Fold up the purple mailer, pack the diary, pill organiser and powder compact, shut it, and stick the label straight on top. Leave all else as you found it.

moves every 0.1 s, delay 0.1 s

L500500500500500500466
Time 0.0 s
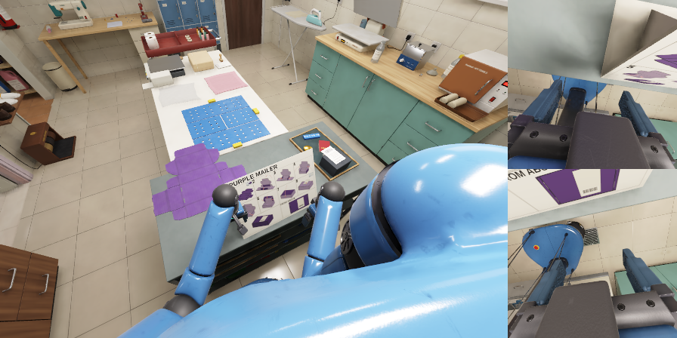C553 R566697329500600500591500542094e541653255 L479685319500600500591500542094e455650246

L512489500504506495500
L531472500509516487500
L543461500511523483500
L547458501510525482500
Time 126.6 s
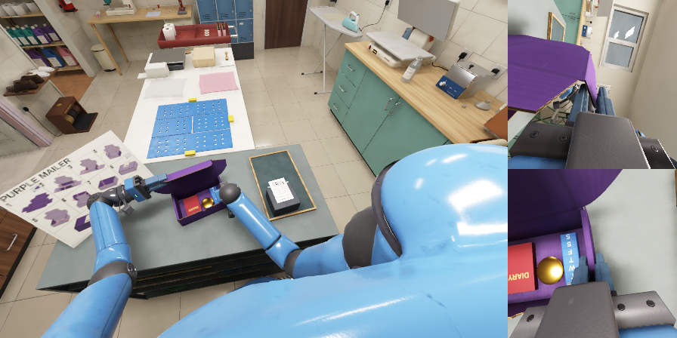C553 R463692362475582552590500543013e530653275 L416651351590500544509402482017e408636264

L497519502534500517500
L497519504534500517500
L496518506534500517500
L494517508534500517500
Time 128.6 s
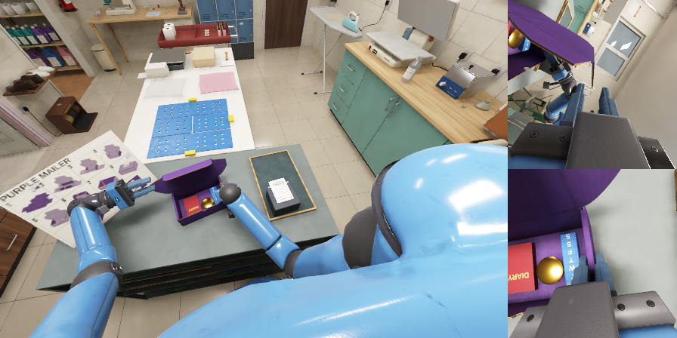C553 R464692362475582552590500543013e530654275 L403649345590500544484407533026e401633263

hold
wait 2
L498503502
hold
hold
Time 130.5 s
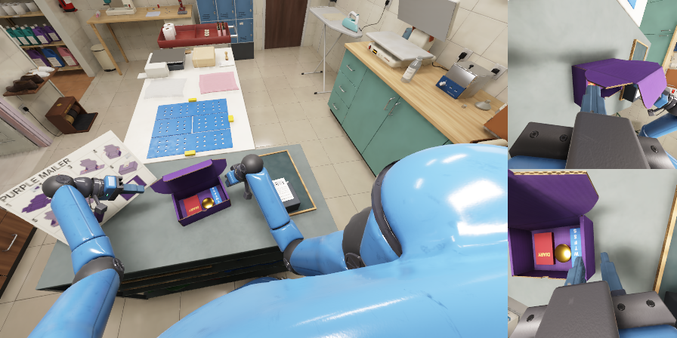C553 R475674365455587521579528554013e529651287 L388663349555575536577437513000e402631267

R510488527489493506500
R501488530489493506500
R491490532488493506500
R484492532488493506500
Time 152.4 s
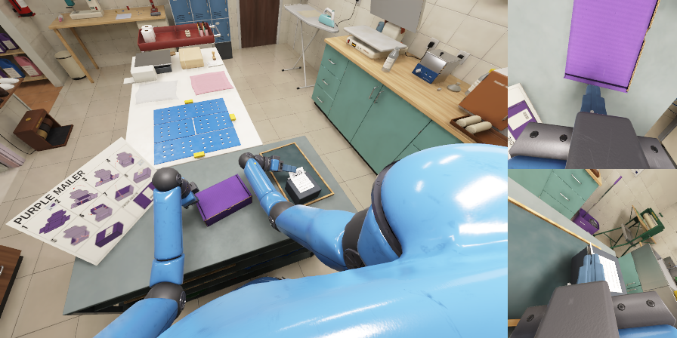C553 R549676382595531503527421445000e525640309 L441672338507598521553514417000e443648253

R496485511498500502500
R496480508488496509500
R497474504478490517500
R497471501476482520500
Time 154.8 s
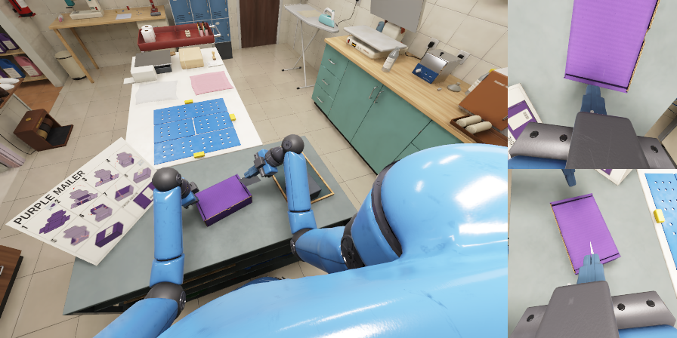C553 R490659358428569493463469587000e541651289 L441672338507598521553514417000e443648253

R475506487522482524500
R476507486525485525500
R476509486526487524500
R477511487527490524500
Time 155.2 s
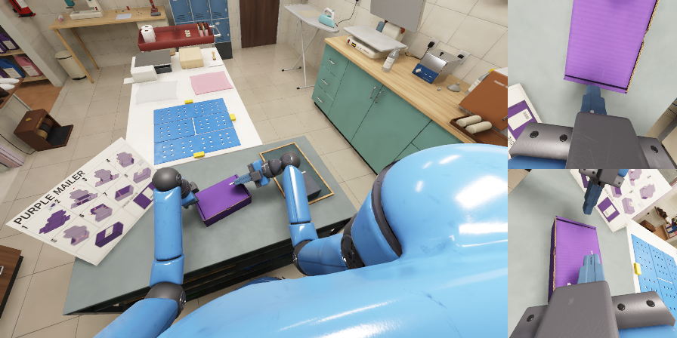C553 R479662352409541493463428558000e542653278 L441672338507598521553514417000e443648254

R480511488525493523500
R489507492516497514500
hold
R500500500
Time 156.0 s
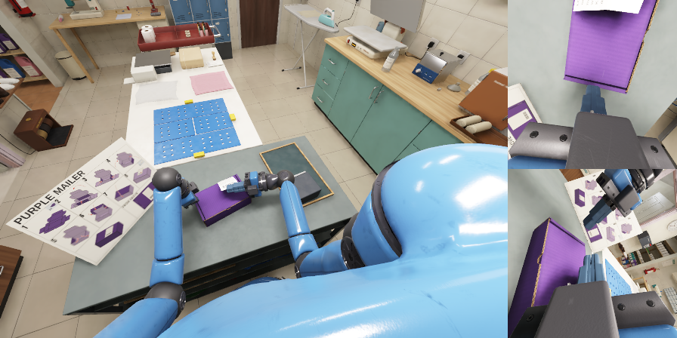C553 R472668346402519488478409536000e543654274 L441672338507598521553514417000e443648253

R494512491498493502500 L507499512498500501500
R498509497 L514499523496500502500
R502509498500499500500 L518499527495500502500
R504510496 L518499528495500502500
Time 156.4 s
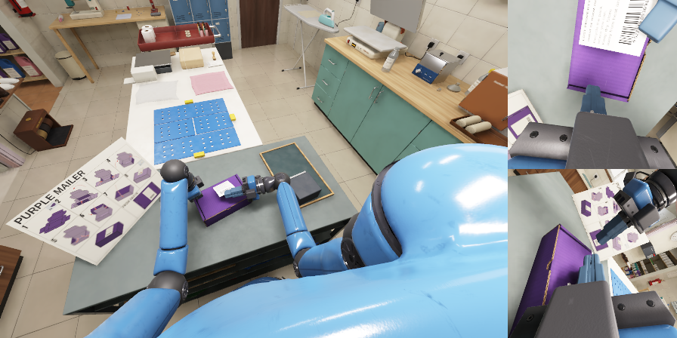C553 R471672344403518484478409536000e542653276 L447672347505599516553511416000e445643263

R503509495 L518501527496500503500
R502510495 L519504524496500503500
R502511495 L521508521496500502500
R502511496 L522512519496500502500
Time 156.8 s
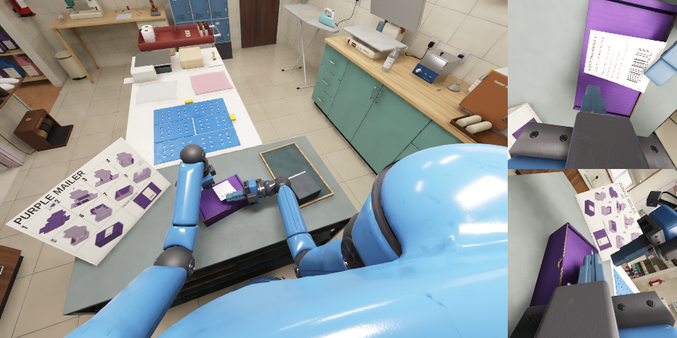C553 R472677342403517484478409536000e543654274 L456675359501600508553506415000e450635275

R502511498 L522516516496500502500
R501510499 L521518513496500502500
R501506499 L513518508
L504517503
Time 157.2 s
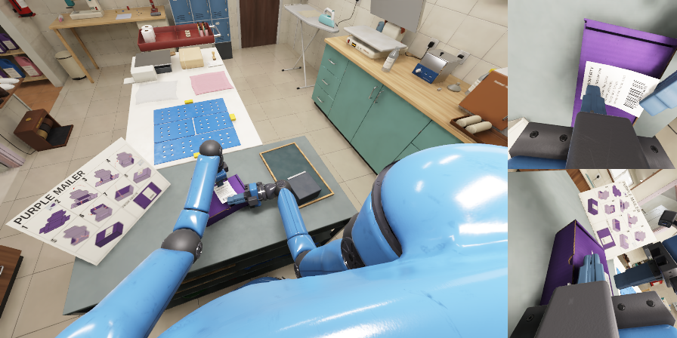C553 R473680342403517484478409536000e542654274 L463682363498600503552503415000e454628282

L500515499
R499499499500500500516 L500511499
L500506499
hold
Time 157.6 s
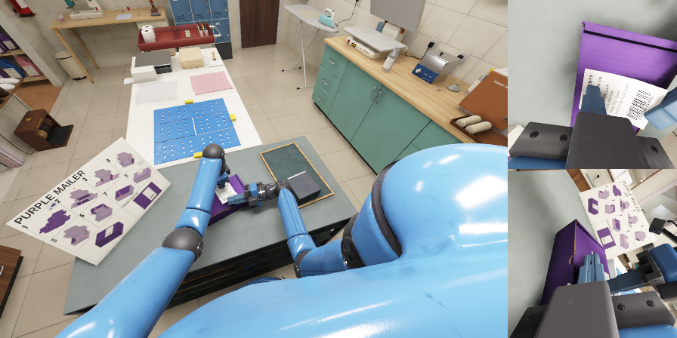C553 R473680342403517484478409536003e543654275 L463686364499600503552504415000e454628283

hold
hold
R500500501
hold
hold
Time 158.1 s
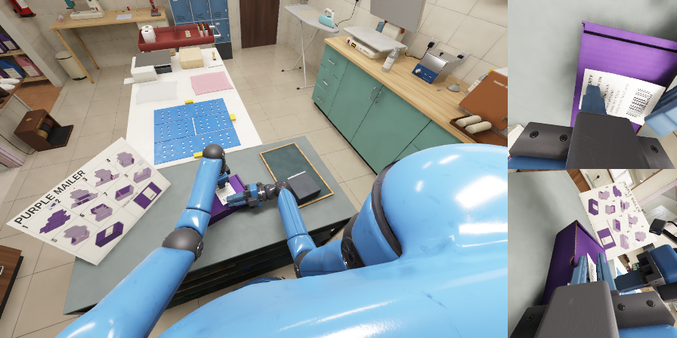C553 R473680342403517484478409536016e543654274 L463686364498600503552504415000e454628283

hold
hold
hold
R500500502
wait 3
R506493490 L500498500
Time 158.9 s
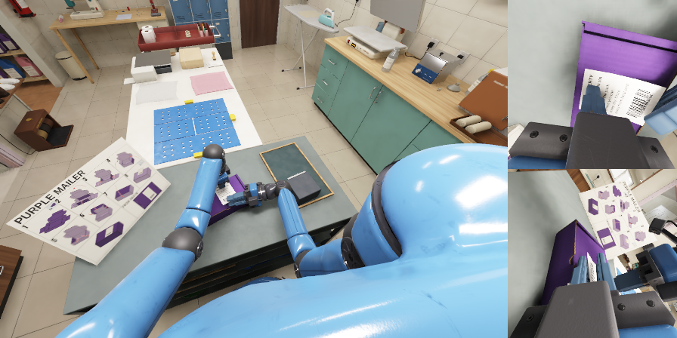C553 R473680342403517484478409536016e543654275 L463686364498600503552504415000e454628283

R513486481 L501491497
R522482482497500498500 L510491483500500500500
R528481488495500497540 L518497470
R532484501494500497540 L513507477
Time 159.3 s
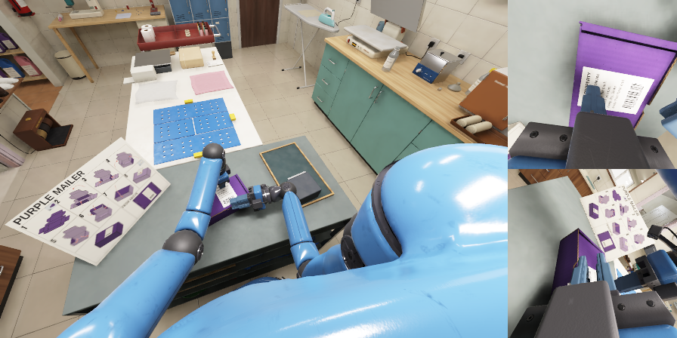C553 R480674335403519483476411539016e544654265 L467684358499600503552503415000e456633276

R533488514493499497540 L505514492
R532490523493499496540 L500511500
R529491526493499496540 L499504503
R527490528493500496540 L499498502
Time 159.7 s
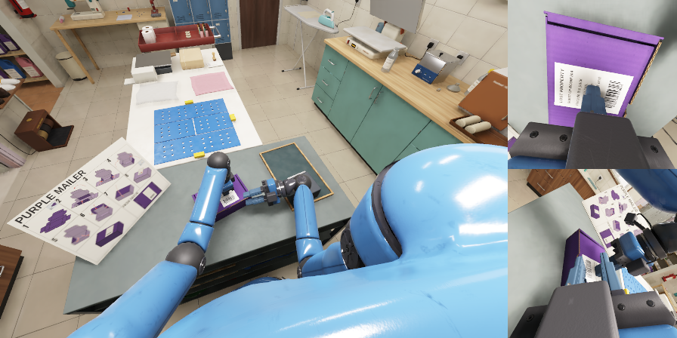C553 R494669342404523481471417547041e545654275 L469686355498600503552504415000e456635275

R525488530494500496540 L501491499
R523487530494502496538 L509490485
R522486530495506497500 L517495472
R522485530496507497500 L513507478
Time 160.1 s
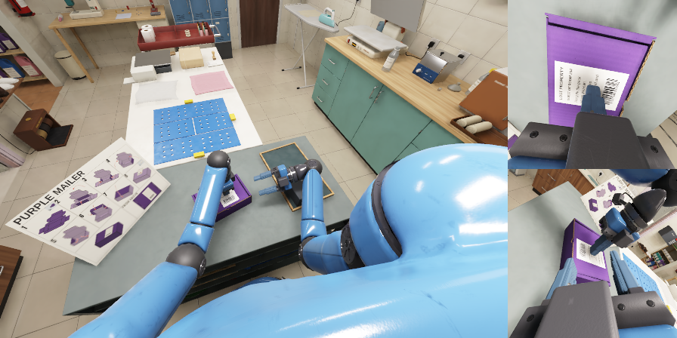C553 R507663356405526482468424557065e548651287 L473684348498600503552503415000e457638269

R520486528496507497500 L504515492
R512492518 L500512499
R503498507
hold
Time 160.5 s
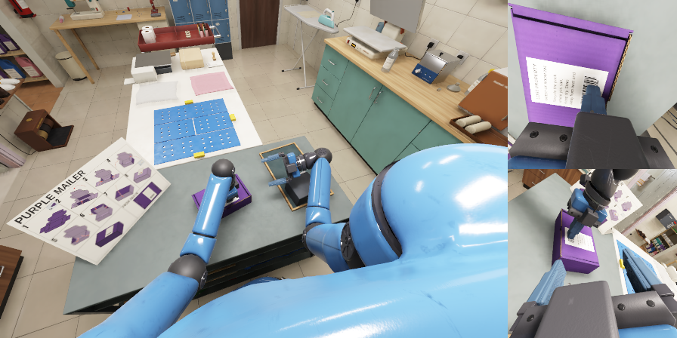C553 R512659365405528487470427561094e550649295 L473687347498600503552504415000e457640269

hold
hold
hold
L500493501504488500540
L500482500509475501540
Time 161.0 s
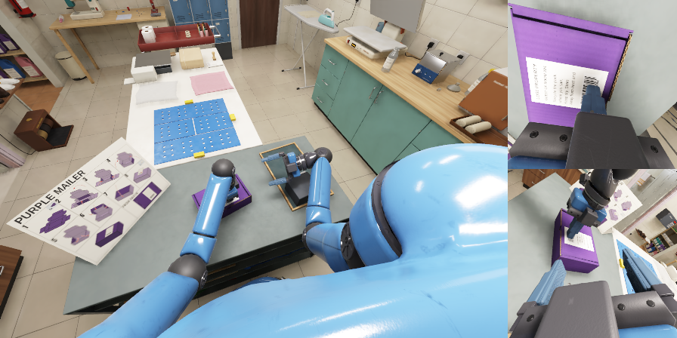C553 R512659365405528487470427561094e551649294 L473686347498600504555504416000e457640267

L500476494511471500540
L500478486511470499540
L501484479511470498540
L501491475511471497540
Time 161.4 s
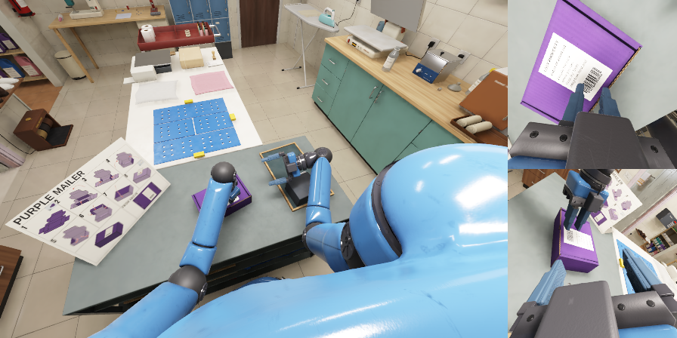C553 R512659364405528487470427561094e551649294 L474677343494598519585515450042e457645257

R500500500 L501499474512472496540
L501505475512472495530
L500513480512472494500
L499520487513472493500
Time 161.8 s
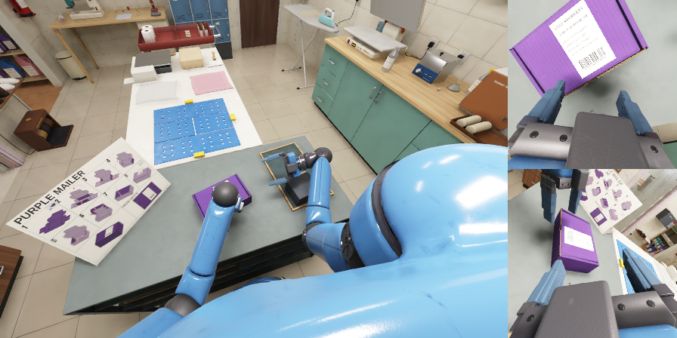C553 R512659364405528487470427561094e551649294 L474678331488593534599512500093e454651241

L498524494513473492500
L498526500513474491500
L497527504514474490500
L497525505514476489500
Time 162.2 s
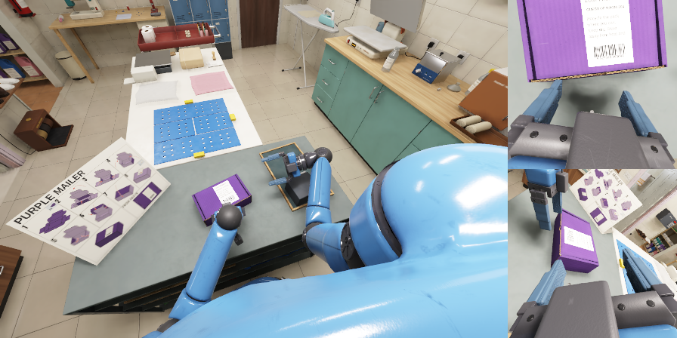C553 R512659364405528487470427561094e551649294 L473690330484587547591495541093e451653231

L496516506508485493500
L493506510
L489501518
L486500524500500500500
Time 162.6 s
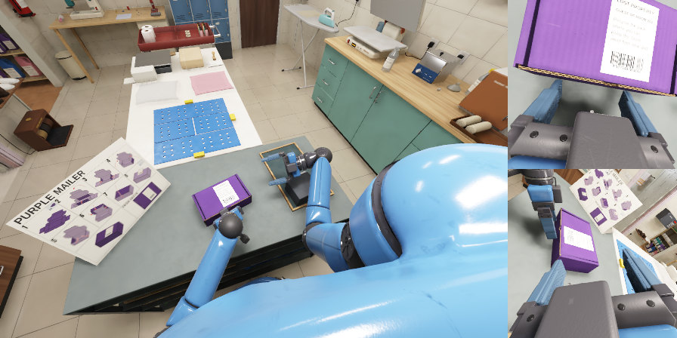C553 R512659364405528487470427561094e551649294 L470694335482584551585486552093e451653232

L484500527
L483500527
L483500527
L484499526
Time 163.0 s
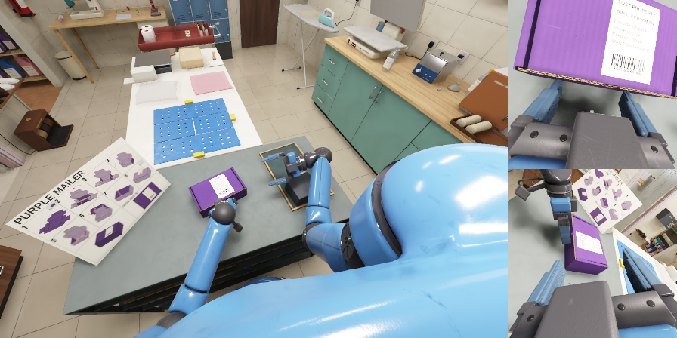C553 R512659364405528487470427561094e551649294 L464695345482584551584486552093e452651240

L484499526
L486499524
L491499515
L498498503
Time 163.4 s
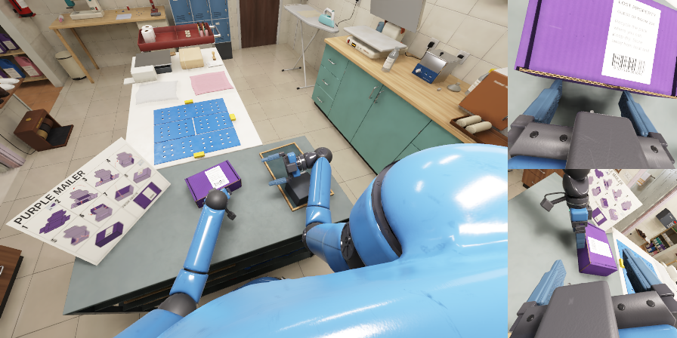C553 R512659364405528487470427561094e551649294 L457694357482584551585486552093e452649248

L505490490
L510480482
L510472484
L506470490
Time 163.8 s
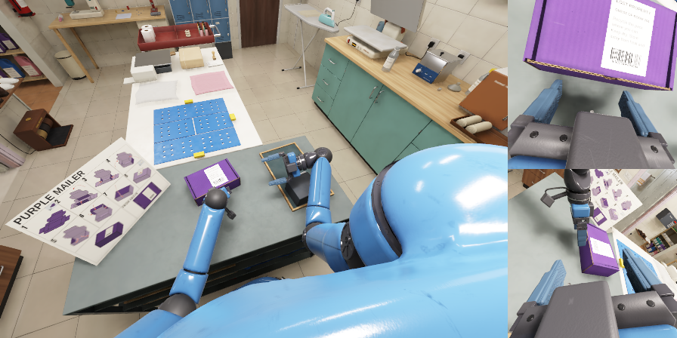C553 R512659364405528487470427561094e551649294 L460688352482584551585486552093e452650244

L502480496
hold
hold
L500500500
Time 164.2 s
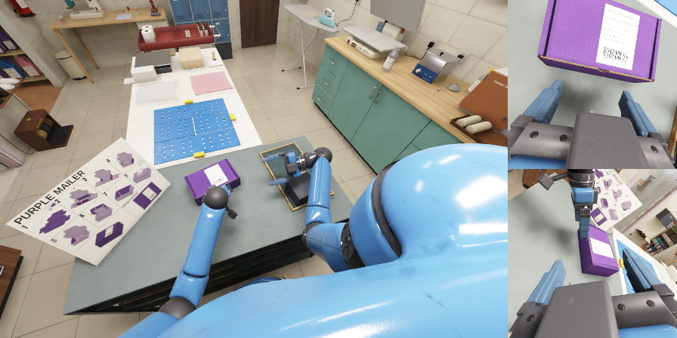C553 R512659364405528487470427561094e551649294 L461681350482584551584486552093e452650244

hold
hold
hold
L500500499
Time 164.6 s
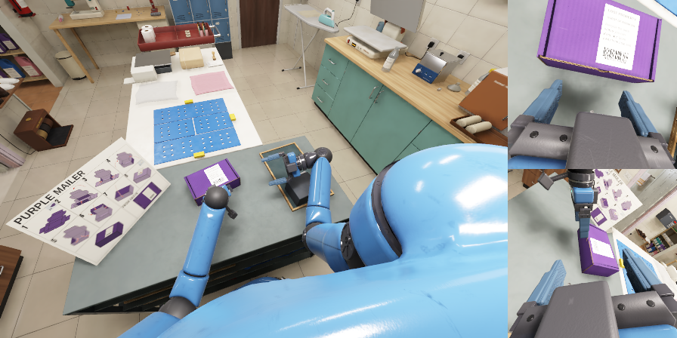C553 R512659364405528487470427561094e551649294 L461681350482584551584486552093e452650245

hold
hold
hold
B500503500
B501511501
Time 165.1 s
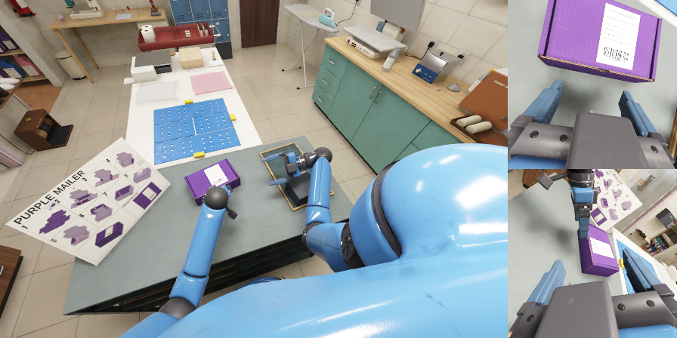C553 R512659364405528487470427561094e550649294 L460681350482584551585486552093e452650244

B502522503
B502534504
B503544505
B504552506
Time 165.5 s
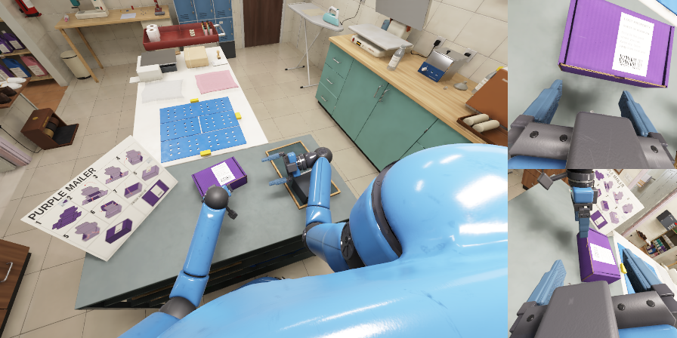C553 R512659364405528487470427562094e549649293 L460681350482584551585487552093e451650244

B504557507
B504561507
B504563507
B504562506
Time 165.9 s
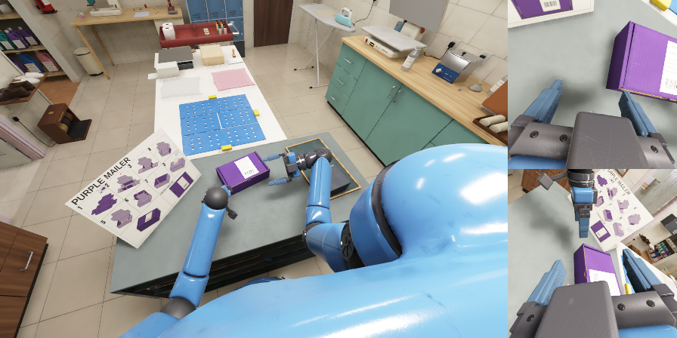C553 R512659364405528487470427561094e550649294 L461681350482584551584486552093e452650244

B503559506
B503555506
B503549506
B503541505
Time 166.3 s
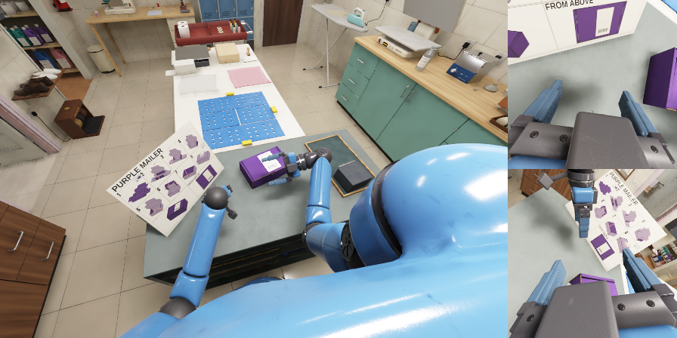C553 R513659365405529487470427561094e554649295 L461681350483584551584486552093e456650246

B502531504
B502520502
B501509501
hold
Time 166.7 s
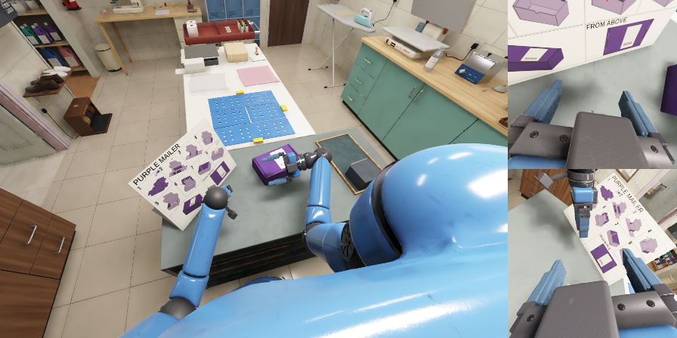C553 R513659365405529487470427561094e552649295 L461681350483584551584486552093e454650245

hold
hold
hold
hold
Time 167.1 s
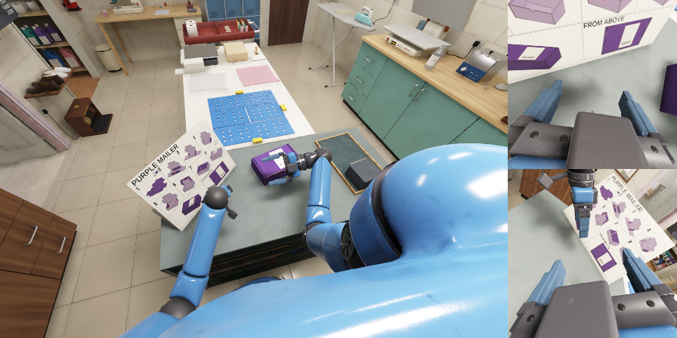C553 R512659364405528487470427561094e550649294 L460681350482584551585486552093e451650244

hold
hold
hold
hold
